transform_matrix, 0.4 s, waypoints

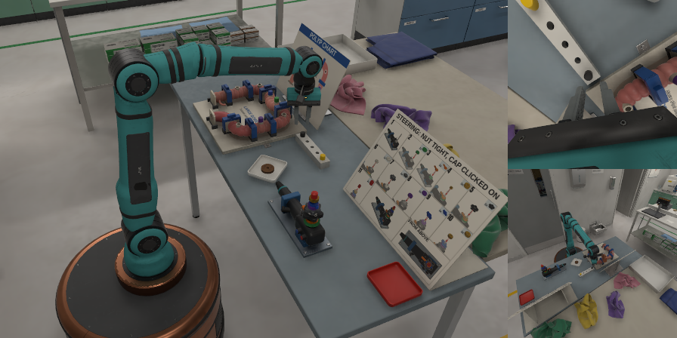R 636 -188 935, 0 1 -100, -74 67 0, 28. Base. Camera -420 -1108 1848, 52 58 -63, 74 -67 0
matrix: -0.671 -0.741 0.003 0.636 -0.741 0.671 0.007 -0.188 -0.007 0.003 -1.000 0.935; gripper: 0.028
base: 0.000 0.000 0.000

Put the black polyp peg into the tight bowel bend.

matrix: -0.671 -0.742 -0.004 0.633 -0.742 0.671 0.001 -0.201 0.002 0.004 -1.000 0.917
